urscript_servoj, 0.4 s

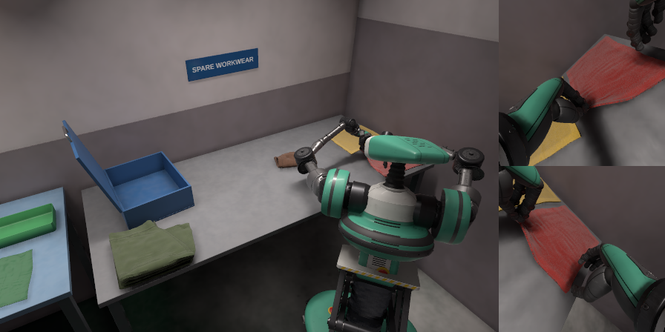R joints 126 15 -93 96 -115 102 -76, 584 9 76, 7 -4 -100, 88 -47 8, 49, tips 14 15 124, 22 79 127, 3 79 125, -12 77 122, -28 77 110. L joints 102 40 -66 75 90 -65 -17, 708 144 64, 7 -7 -99, -67 73 -10, 0, tips 14 -45 123, 21 -50 125, 5 -50 125, -12 -47 122, -28 -49 110. Torso joints 90. Base. Camera -965 88 1003, 76 35 -55, 39 -92 -4
servoj([2.1935, 0.2559, -1.6219, 1.6699, -2.0135, 1.7794, -1.3190]) # right
rq_move(125) # right
set_thumb([0.014, 0.015, 0.124]) # right
set_index([0.022, 0.079, 0.127]) # right
set_middle([0.003, 0.079, 0.125]) # right
set_ring([-0.012, 0.077, 0.122]) # right
set_little([-0.028, 0.077, 0.110]) # right
servoj([1.7866, 0.6935, -1.1457, 1.3013, 1.5687, -1.1371, -0.2902]) # left
rq_move(255) # left
set_thumb([0.014, -0.045, 0.123]) # left
set_index([0.021, -0.050, 0.125]) # left
set_middle([0.005, -0.050, 0.125]) # left
set_ring([-0.012, -0.047, 0.122]) # left
set_little([-0.028, -0.049, 0.110]) # left
set_torso([0.090])
set_base([0.000, 0.000, 0.0000])

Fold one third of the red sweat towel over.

servoj([2.1623, 0.2314, -1.6292, 1.6458, -2.0091, 1.7680, -1.2950]) # right
rq_move(127) # right
set_thumb([0.015, 0.016, 0.125]) # right
set_index([0.021, 0.078, 0.125]) # right
set_middle([0.004, 0.079, 0.125]) # right
set_ring([-0.013, 0.078, 0.122]) # right
set_little([-0.028, 0.080, 0.109]) # right
servoj([1.7603, 0.7412, -1.1862, 1.3546, 1.5830, -1.0811, -0.2893]) # left
set_thumb([0.019, -0.073, 0.108]) # left
set_index([0.019, -0.032, 0.117]) # left
set_middle([0.005, -0.041, 0.120]) # left
set_base([0.000, 0.000, 0.0003])
